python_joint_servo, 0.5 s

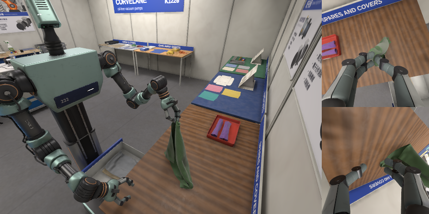R joints 1 -2 87 38 -73 -117, 491 -84 952, 28 61 -74, -42 77 48, 40, tips 0 -29 146, 12 28 147, -12 28 147. L joints 16 15 120 16 -107 82, 539 288 1193, 47 0 -88, -24 -96 -13, 0, tips 0 7 147, 12 -9 147, -12 -9 148. Torso joints 934. Base. Camera 852 -301 1716, -48 69 -55, 82 57 -2
right.servo_j([0.025, -0.029, 1.524, 0.664, -1.268, -2.035])
right.gripper.move(0.040)
right.move_thumb(0.000, -0.029, 0.146)
right.move_index(0.012, 0.028, 0.147)
right.move_middle(-0.012, 0.028, 0.147)
left.servo_j([0.286, 0.270, 2.100, 0.277, -1.871, 1.432])
left.gripper.move(0.000)
left.move_thumb(0.000, 0.007, 0.147)
left.move_index(0.012, -0.009, 0.147)
left.move_middle(-0.012, -0.009, 0.148)
torso.move(0.934)
base.move(0.000, 0.000, 0.000)

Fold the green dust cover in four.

left.servo_j([0.286, 0.270, 2.099, 0.277, -1.870, 1.431])
left.move_thumb(0.000, -0.023, 0.129)
left.move_index(0.012, 0.014, 0.136)
left.move_middle(-0.012, 0.015, 0.136)
